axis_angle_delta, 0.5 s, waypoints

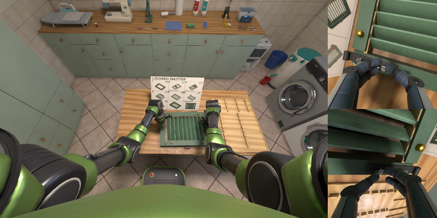R 521 -357 68, 26 -13 -96, 93 29 21, 11, tips 0 -15 145, 12 13 146, -12 13 146. L 511 14 68, 23 -15 -96, -96 -19 -20, 12, tips 0 15 145, 12 -13 147, -12 -14 147. Base. Camera 101 0 998, 49 1 -87, 2 -100 0

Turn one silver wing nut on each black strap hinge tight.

right position: -0.5 0.3 -0.1; rotation: 0.00 0.00 -1.00 74.9; thumb: 0.0 0.1 0.0; index: 0.0 0.1 0.0; middle: 0.0 0.0 0.0
left position: -0.5 0.2 0.0; rotation: 0.00 0.00 -1.00 65.8; gripper: 1.1; thumb: 0.0 0.0 0.0; index: 0.0 0.0 0.0; middle: 0.0 0.0 0.0
base: 0.0 -0.1 0.0
